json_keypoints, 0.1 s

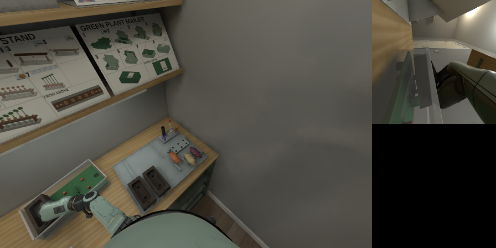R 511 606 106, 60 67 -44, -50 74 44, 0, tips 20 46 148, 31 70 151, 7 52 143, -14 52 67. Base. Camera 108 -21 933, 68 -19 -71, -27 -96 0
{"arm": {"points": [439.8, 526.1, 158.9, 516.4, 598.8, 101.1, 506.3, 613.7, 109.9], "thumb": [20.1, 46.4, 148.3], "index": [31.4, 70.3, 151.0], "middle": [7.3, 52.0, 142.7], "ring": [-13.5, 51.8, 67.0]}, "base": [0.0, 0.0, 0.000]}

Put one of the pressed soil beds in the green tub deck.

{"arm": {"points": [439.9, 525.6, 156.5, 516.4, 598.6, 98.8, 506.3, 613.4, 107.7], "thumb": [26.1, 74.0, 137.0], "index": [25.7, 41.1, 137.2], "middle": [7.0, 50.9, 141.3]}, "base": [0.3, 0.0, 0.000]}
